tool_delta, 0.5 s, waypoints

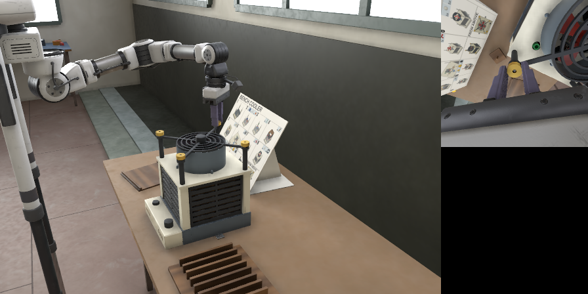R -20 434 1230, 0 100 0, -41 0 -91, 25. Base. Camera 725, -1 40 92, 100 2 0

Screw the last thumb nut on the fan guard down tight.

R500500501500500635489 B500500500
